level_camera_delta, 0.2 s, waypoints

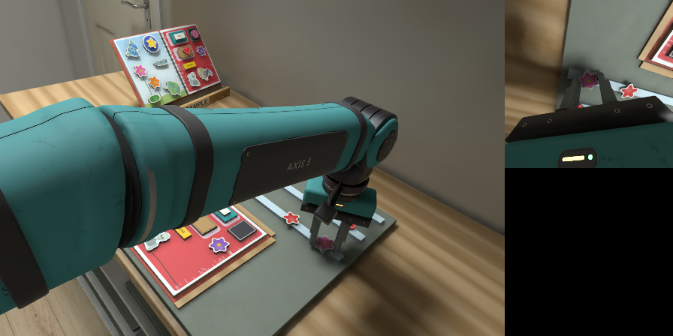R 171 455 423, 0 100 0, -96 0 28, 33. Camera 492, 5 59 81, 100 -9 0

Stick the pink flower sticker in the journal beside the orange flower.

R499490501500499499490
